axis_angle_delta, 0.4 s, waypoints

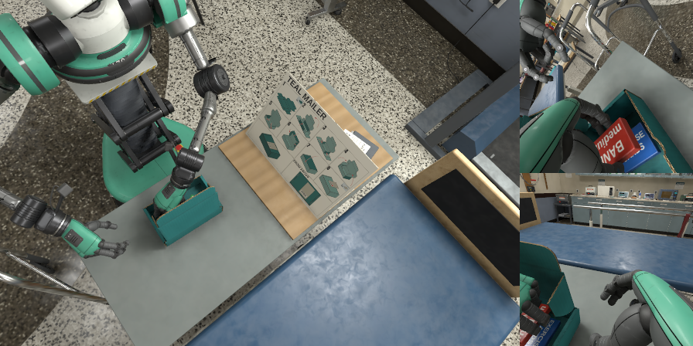R 513 -284 174, 16 57 -81, 99 -8 13, 49, tips 15 15 124, 24 79 126, 7 79 126, -10 40 66, -21 40 59. L 514 -118 88, 23 -1 -97, 5 100 0, 45, tips 15 -13 124, 24 -73 126, 7 -72 125, -10 -42 56, -22 -42 51. Base. Camera 837 -186 1141, -21 32 -92, 64 76 12

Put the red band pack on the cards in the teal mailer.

right position: 0.0 0.0 0.0; gripper: 4.9; thumb: 0.0 0.0 0.0; index: 0.0 0.0 -0.1; ring: 0.0 0.0 0.0; little: -0.1 0.0 0.0
left position: 0.2 0.0 -4.5; gripper: 3.0; thumb: 0.1 -1.2 -0.1; index: -0.1 0.8 -0.2; middle: 0.0 0.6 -0.1; ring: 0.0 0.1 0.1; little: 0.0 0.0 0.0
base: 0.0 0.0 0.0
